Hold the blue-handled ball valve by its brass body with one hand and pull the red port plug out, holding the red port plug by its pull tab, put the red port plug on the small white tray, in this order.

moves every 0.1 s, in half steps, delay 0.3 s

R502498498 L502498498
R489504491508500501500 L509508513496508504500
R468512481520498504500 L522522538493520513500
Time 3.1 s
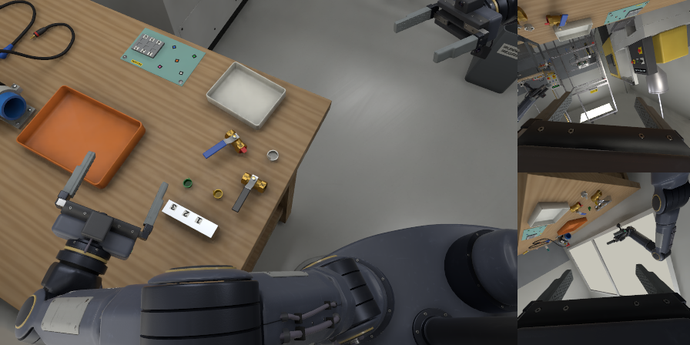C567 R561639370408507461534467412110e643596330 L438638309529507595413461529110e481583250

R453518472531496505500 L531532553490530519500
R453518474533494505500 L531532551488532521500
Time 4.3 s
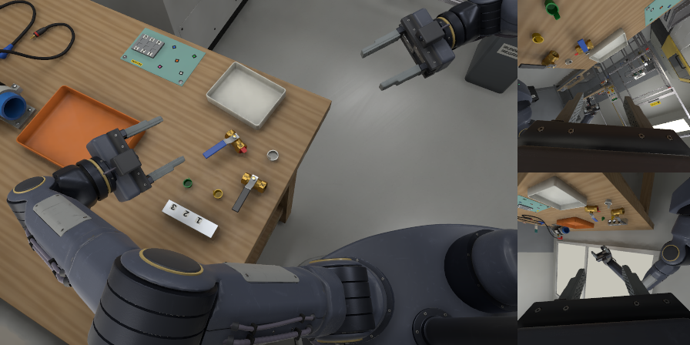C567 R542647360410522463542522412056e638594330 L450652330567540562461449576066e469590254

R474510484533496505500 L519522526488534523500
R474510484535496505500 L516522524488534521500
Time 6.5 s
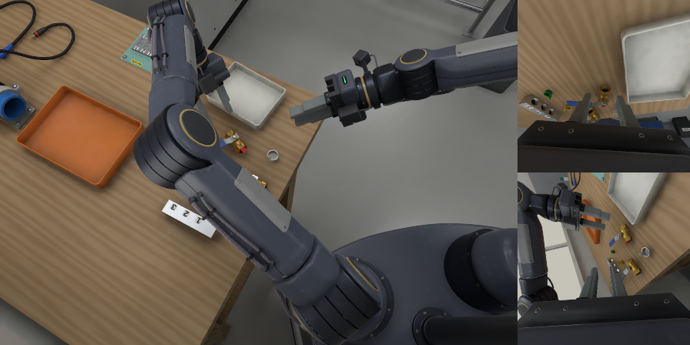C567 R506661345409539488539592496020e627600339 L466684359527589463581500559044e464614306

hold
L504496498
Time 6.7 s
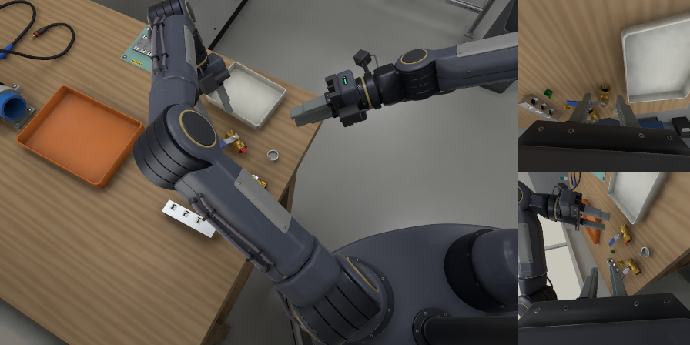C567 R506661344409539488540592497020e627600338 L466684359527589463580500559044e464614306

hold
hold
hold
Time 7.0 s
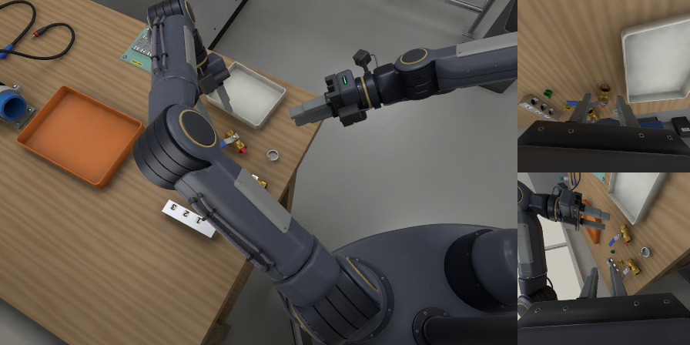C567 R506661345409539488540592497020e627600338 L466684359527589463580500560044e464614306

L513524487502500502500
L524550476
L525556471
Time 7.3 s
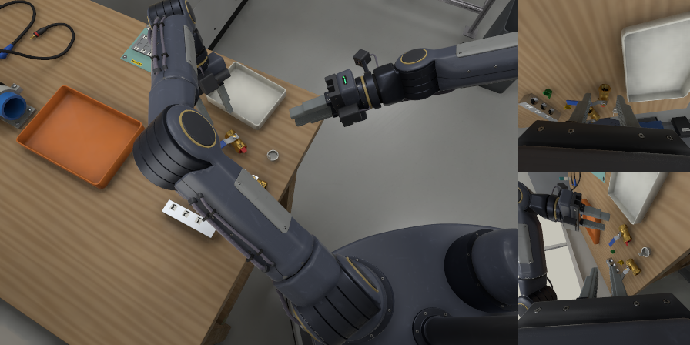C567 R506661345409539488540592497020e627600338 L467684359527589463580500560044e464613305

L518542480
L513530487
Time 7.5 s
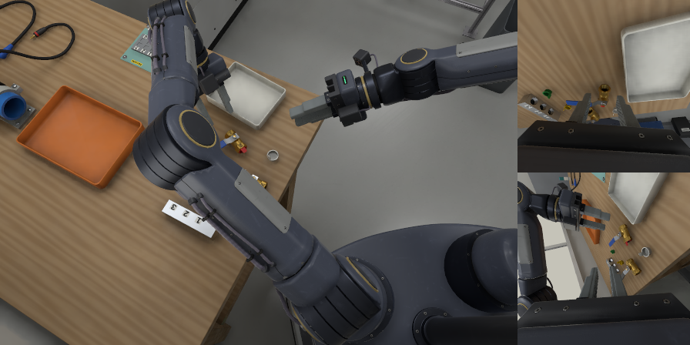C567 R506661345409539488540592497020e627600338 L467685359527589464580500560044e464613305

L509522489
L505512493
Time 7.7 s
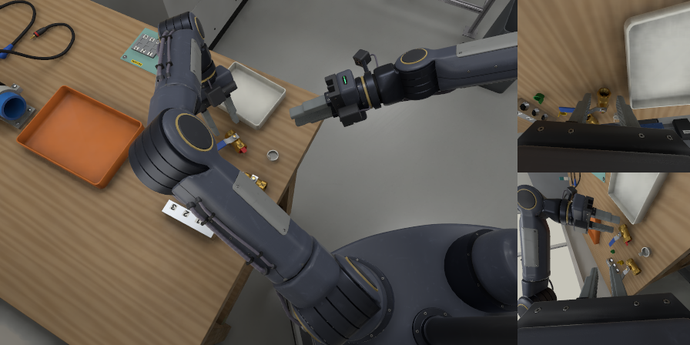C567 R506661345409539488540592497020e627600338 L470692356527589464580500559044e463613303

hold
hold
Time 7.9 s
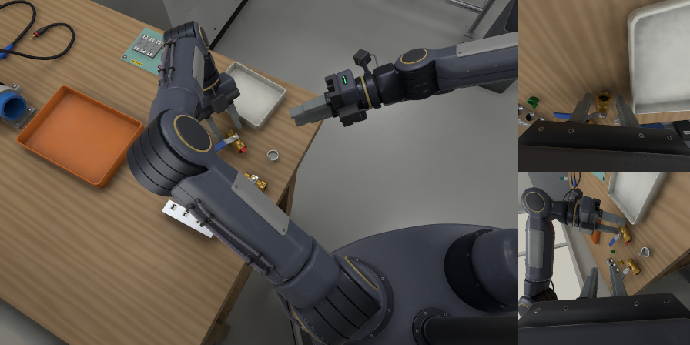C567 R506661345409539488540592497020e627600338 L471695354527589464580500560044e462613303

L502496498500500500460
L502496498500500500460
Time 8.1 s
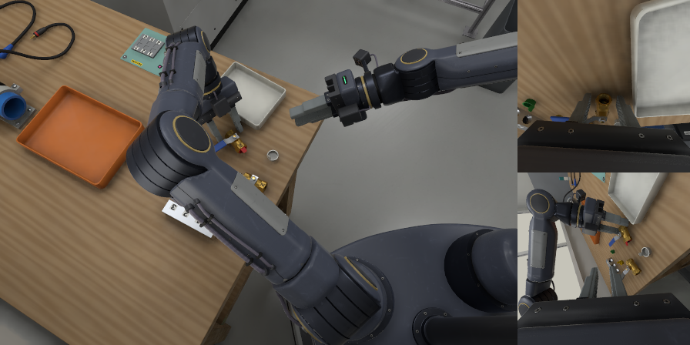C567 R506661345409539488540592497020e627600338 L471697354527589464580500560044e462613303

L502498498500500502460
hold
L502498500500500500463
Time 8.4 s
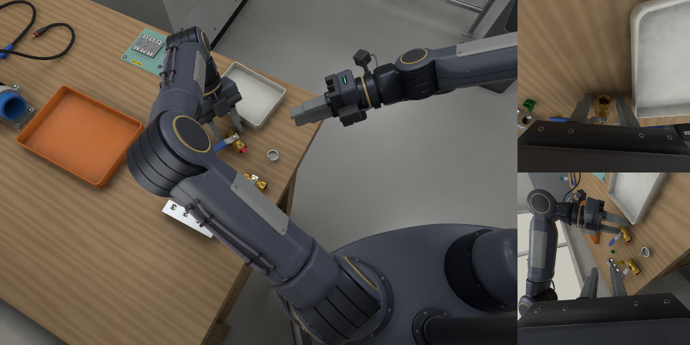C567 R506661345409539488540592497020e627600338 L471697354527589464580500560044e462613303

hold
R500500498 L502494500
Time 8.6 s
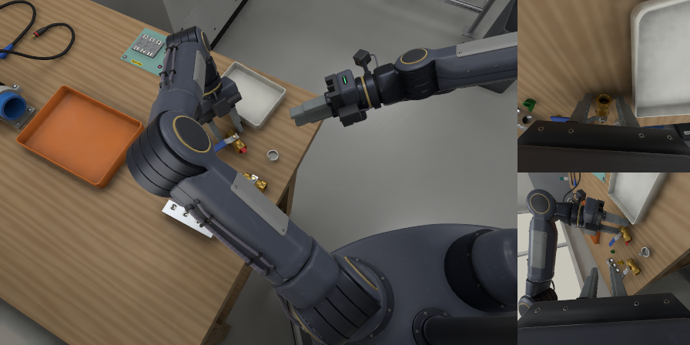C567 R506661345409539488540592497020e627600338 L471697354526589464580501560030e462613303

R493510495506498503500 L504470498502500498500
R485518489512498503500 L508444499505502493500
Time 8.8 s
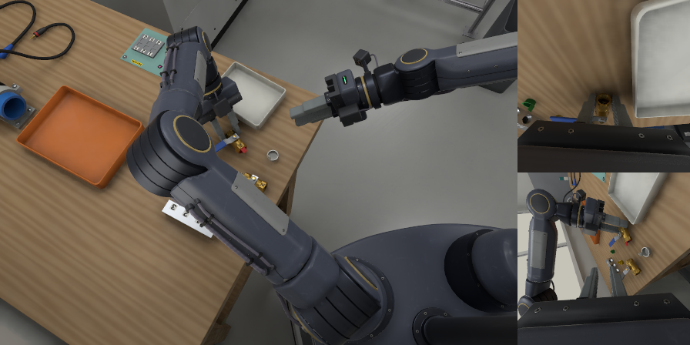C567 R506661345409539488540592497020e627600338 L471697354526589464580501560028e462613303

R479520490519498504500 L514432503512502483500
R475514492520498504500 L519436504518502474500e485492467
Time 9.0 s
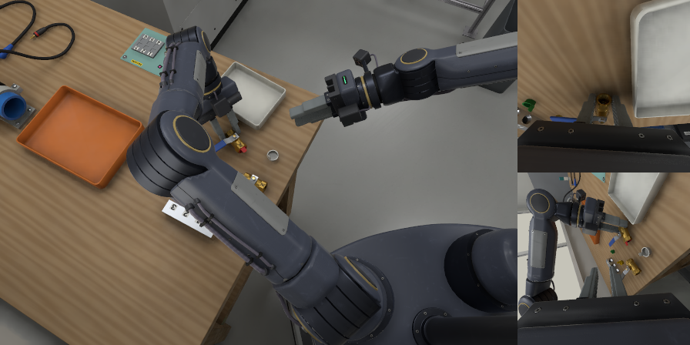C567 R506661345409539488540592497020e627600338 L471697354527589464580500560028e462613303

R474514497520498504500 L520446504519500468500e481498468
R472512497519498504500 L525450506519502468500e483500472
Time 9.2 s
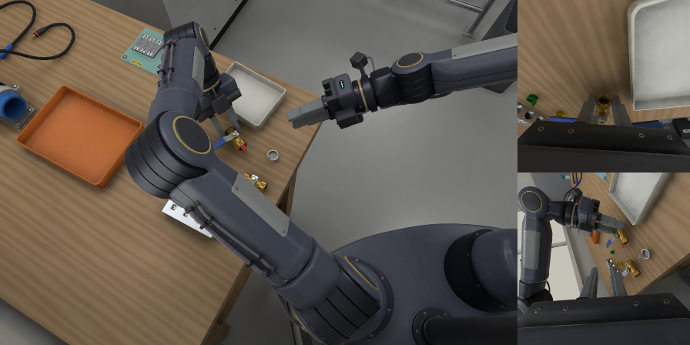C567 R504663344408538489539592501020e626603342 L472692354528589465581498559028e463611301

R472512499518498502500 L533448507519502468500
R472510497516498502500 L535448507517502472500
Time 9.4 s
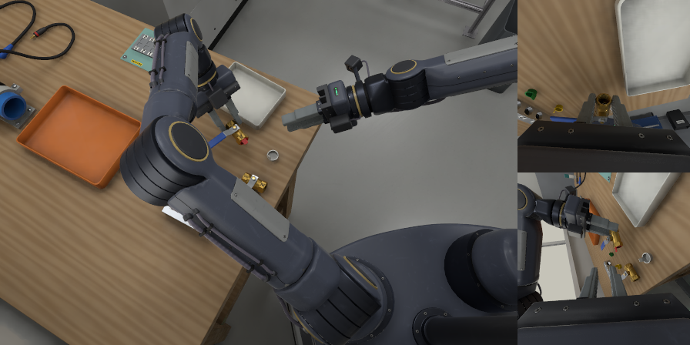C567 R501665343408538491537592508020e626608345 L474685355536589470580487558028e461609297

R483504496 L524466502510502483500
R496502498
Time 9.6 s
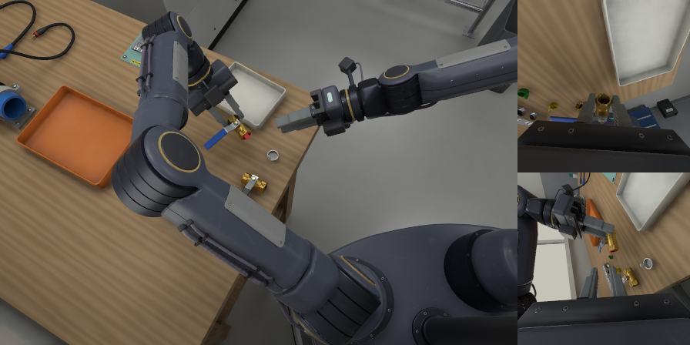C567 R498666343408537493536592515020e625613349 L476680355546586476578474557028e460609294

L504496498500500498500
L502498498
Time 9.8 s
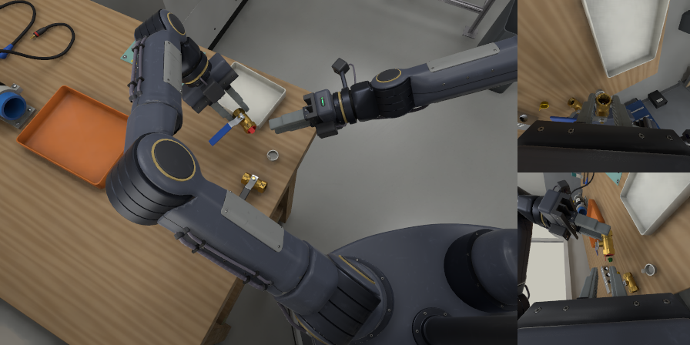C567 R494668343407537494535591521020e622618352 L480674356555581482575461554028e459608291

R502498498
hold
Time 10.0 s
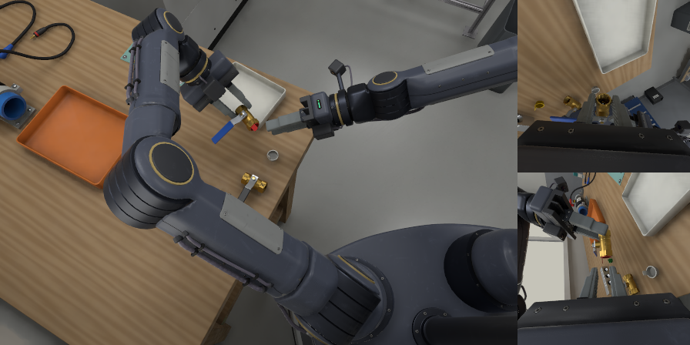C567 R494668343407537494535591522020e622618352 L480674356556581482575459553028e459608291

R504496496
L504498498
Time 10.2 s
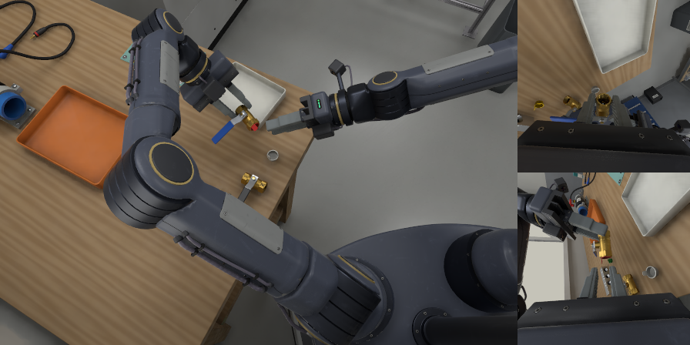C567 R494668343407537495535591521020e622618352 L480674356557580482574459553028e459608291

hold
L502498498
hold
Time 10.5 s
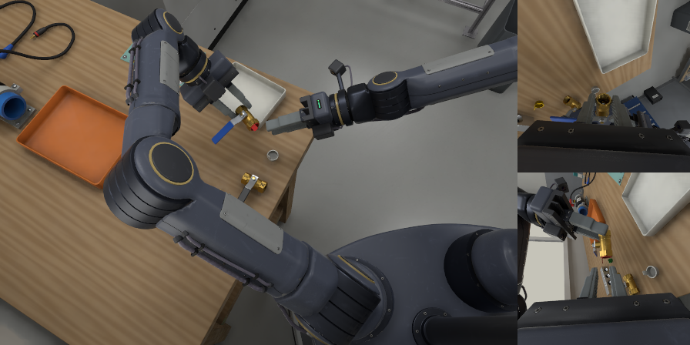C567 R494668343407537494535591521020e622618352 L480674356557580482574459553028e459608291

hold
R488504497502500500500
R473510495
R469512495
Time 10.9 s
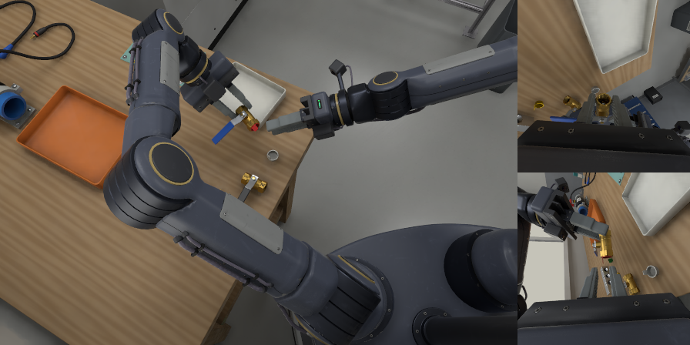C567 R494668343407537495535591521020e622618352 L480674356557580482574459553028e459608291

R476508496500502500500
R484504498
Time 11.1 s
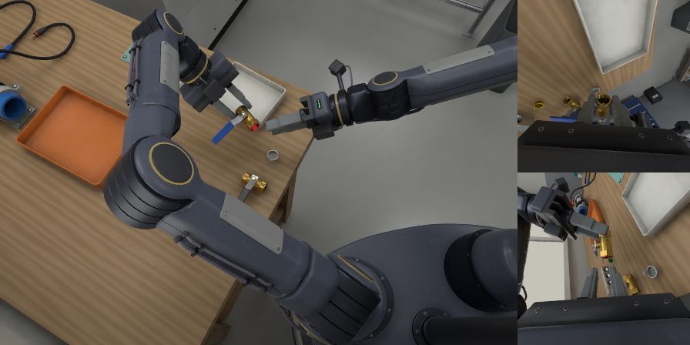C567 R493668343407537495535591522020e621618352 L480674356557581482574459553028e459608291

R490502497
R496502498
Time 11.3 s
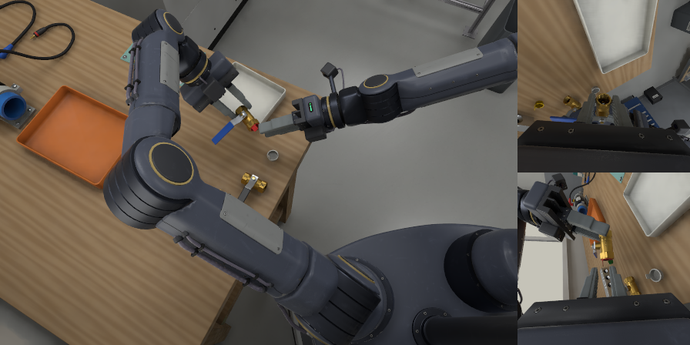C567 R490670342407537495535591522020e617621353 L480674356557581482574459553028e459608291

hold
hold
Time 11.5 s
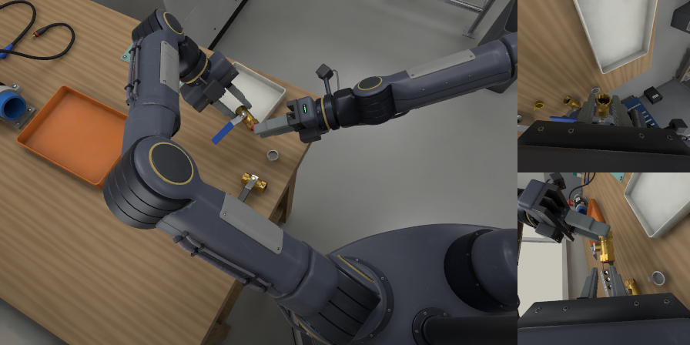C567 R488670342407537495536591522020e615622354 L480674356557580482574459553028e459608291

R502498498500500500480
hold
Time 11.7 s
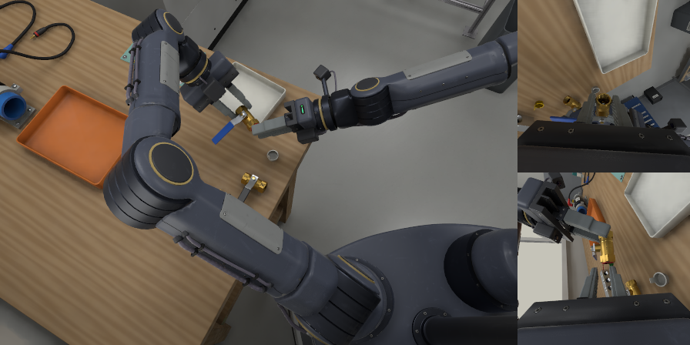C567 R487671342407537495536591522020e615623354 L480674356557580482574459553028e459608291

hold
hold
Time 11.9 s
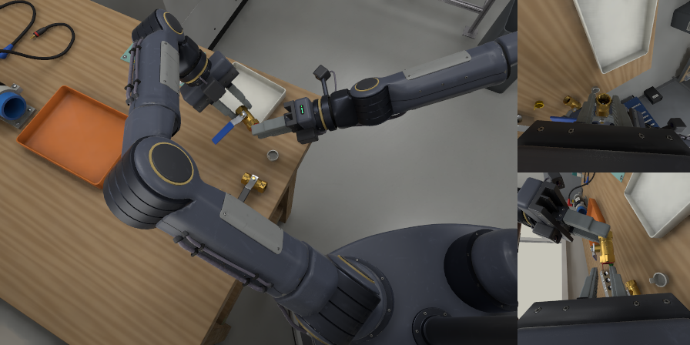C567 R487671342407537495536591522020e615623354 L480674356557580482574459553028e459608291

hold
hold
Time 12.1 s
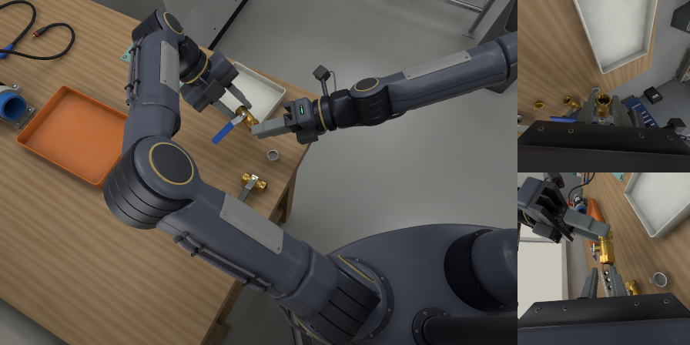C567 R487671342407538495536591522017e614622354 L480674356557580482574459553028e459608291

hold
R506498495
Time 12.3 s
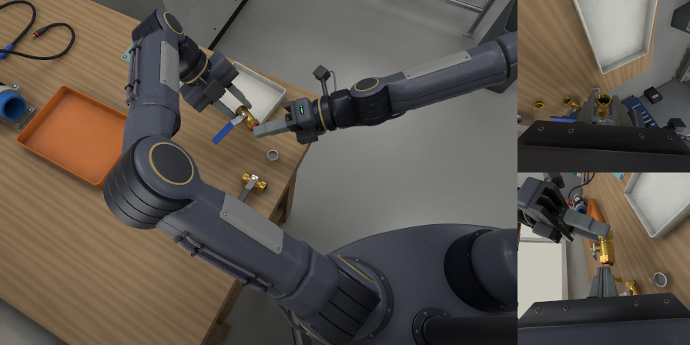C567 R487671342407538495536591522000e614622354 L480674356557580482574459553028e459608291

R509498489
R513498485
R516496478
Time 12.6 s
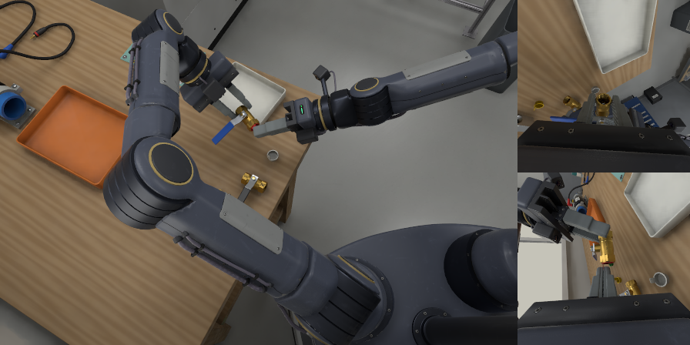C567 R487671342407537495536591522000e614622354 L480674356557580482574459553028e459608291

R519496472
R523496468
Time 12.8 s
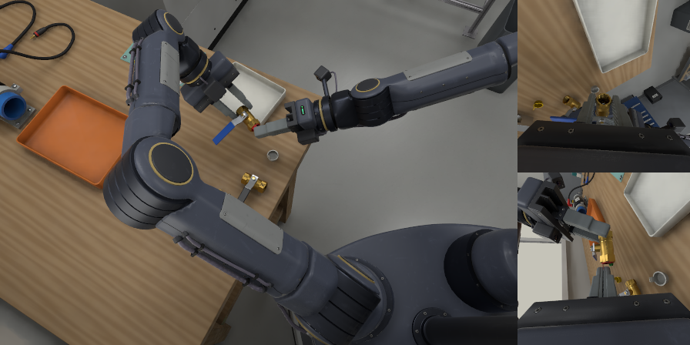C567 R487671342407537496536591522000e615623354 L481674356557580482574459553028e459608291

R523498470
R521498468
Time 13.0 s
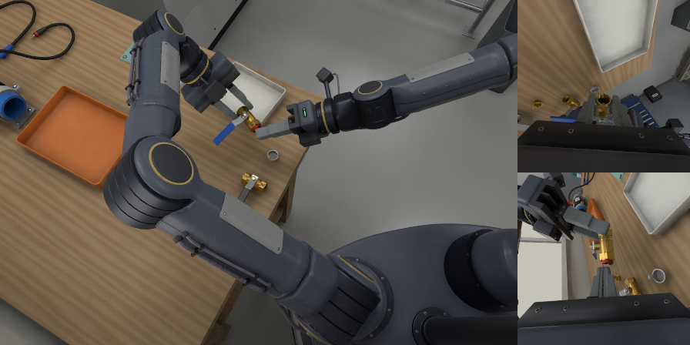C567 R488671340407537496536591522000e616624355 L481674356557580482574459553028e459608291

R514498479
hold
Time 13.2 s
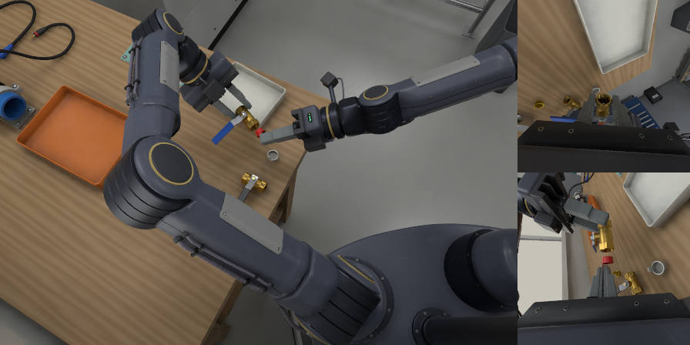C567 R491670337407538496536591522000e618625355 L480674356557580482574459553028e459608291

hold
hold
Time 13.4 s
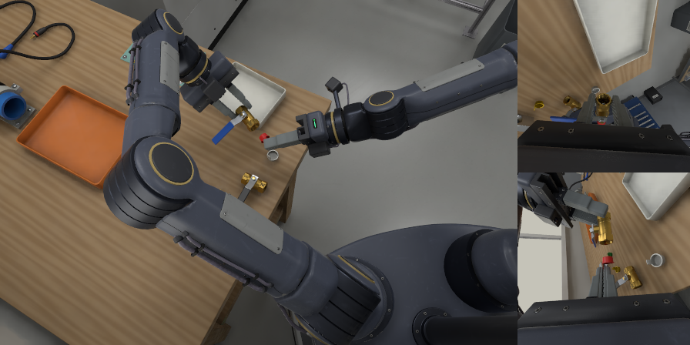C567 R492670334407537495536591522001e619627356 L480674356557581482574459553028e459608291

hold
R535500511490506497500e536492496 L496508496496500504500
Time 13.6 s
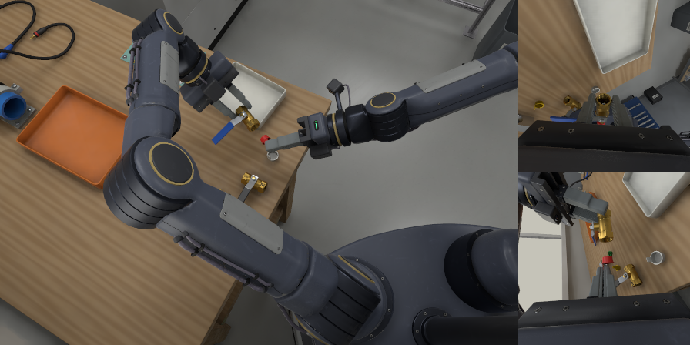C567 R493670334407537495536591522000e620627356 L480674356557581482574459553028e459608291

R567502526477512492500e563470484 L487518495493500511500
R576504541469516489500e565440467 L485522495491498513500
R559506546469518489500e531412451 L487518495491498515500
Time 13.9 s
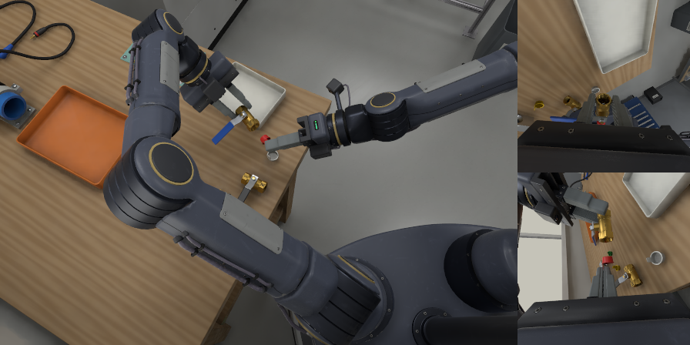C567 R493670334407538495536591522000e620627356 L480674356557580482574459553028e459608291

R533508551467518489500e488388435 L487518495491500515500
R516508557467518487500e448380423 L487516495489500515500
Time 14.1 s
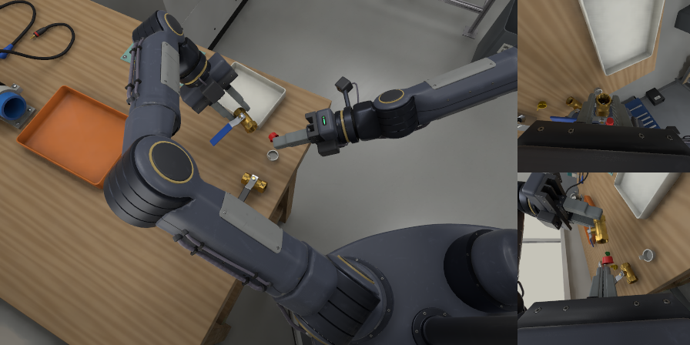C567 R499671336408540496539591513000e626625355 L479676356554582480576463554028e459608292

R496500561467520489500e422400427 L489516495489500513500
R485502556467518489500 L491516495491498513500
